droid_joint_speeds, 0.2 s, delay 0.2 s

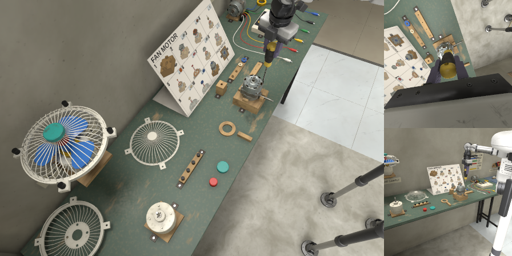R joints 64 112 -80 99 -68 96 141, 719 -90 273, 0 -1 -100, -97 22 0, 31. Torso joints 631. Base. Camera 563 596 913, 31 -39 -87, -84 -53 -6

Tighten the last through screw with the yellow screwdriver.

[-0.03, -0.20, 0.17, 0.02, -0.17, 0.19, -2.13, 0.81, 0.000, 0.000, 0.000, 0.00]
